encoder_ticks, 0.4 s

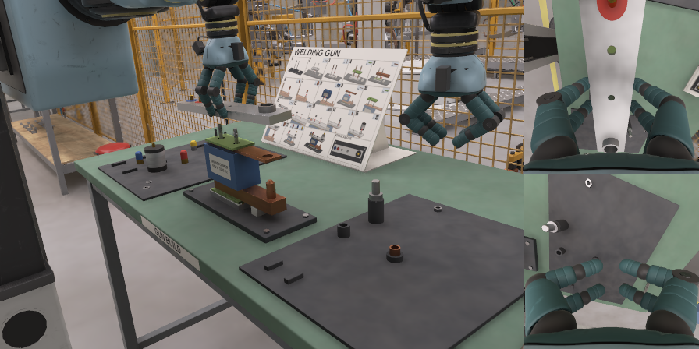R joints 89 74 -97 100 -92 82 -82, 461 -384 165, 0 0 -100, 32 -95 0, 18, tips 19 -17 109, 19 17 109, -19 17 109, -19 -16 109. L joints 90 25 -93 119 -91 88 102, 342 22 202, 0 1 -100, 99 14 1, 49, tips 19 32 130, 19 -33 131, -19 -33 131, -19 32 131. Torso joints 803. Base. Camera -129 -778 381, 52 79 -33, 81 -58 -9
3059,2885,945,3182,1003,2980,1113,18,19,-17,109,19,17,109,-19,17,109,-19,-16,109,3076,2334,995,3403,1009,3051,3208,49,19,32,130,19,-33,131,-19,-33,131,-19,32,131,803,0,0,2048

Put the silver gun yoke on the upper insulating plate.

3059,2885,945,3184,1003,2979,1114,18,19,-17,109,19,17,110,-19,17,110,-19,-17,109,3058,2278,980,3380,986,3034,3151,34,19,5,122,19,9,113,-19,7,115,-19,-8,114,804,0,0,2048
